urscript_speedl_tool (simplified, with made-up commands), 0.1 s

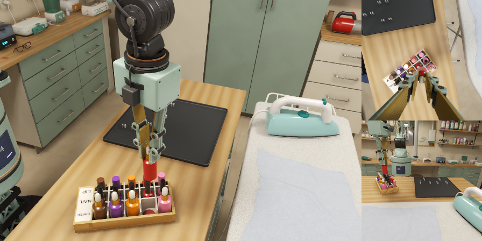R -57 499 563, 0 100 2, 81 1 -59, 20. Camera 729, 2 58 81, 100 -4 0

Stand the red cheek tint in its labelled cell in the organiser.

speedl(in_tool([-0.045, 0.018, 0.026, 0.00, 0.00, 0.00]), a=5)
rq_move(235)
